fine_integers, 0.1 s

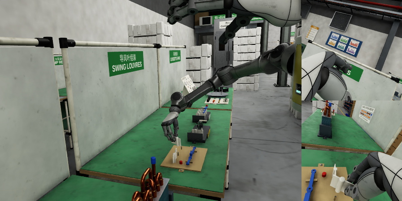R 576 -373 98, -17 26 -95, 75 66 4, 0, tips 17 43 134, 25 58 136, 7 57 135, -11 44 63. L 556 345 608, 57 -75 -33, -81 -43 -40, 104, tips 9 10 133, 25 -112 135, 6 -113 135, -11 -113 131. Base. Camera 635 777 557, 5 -98 -21, -100 -4 -5
57607,-37286,9759,-11776,-26165,-2429,0,1721,4267,13449,2504,5771,13567,670,5721,13525,-1067,4444,6320,55558,34548,60761,18350,-14884,16244,10370,877,987,13310,2492,-11247,13484,647,-11253,13532,-1139,-11318,13131,0,0,0

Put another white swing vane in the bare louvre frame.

57603,-37217,10308,-11744,-26130,-2449,0,1720,5363,13051,2374,5146,13341,666,5169,13240,-1066,4486,6125,55584,34549,60750,18348,-14887,16251,10370,878,987,13311,2493,-11248,13484,647,-11251,13532,-1140,-11318,13131,4,-5,0
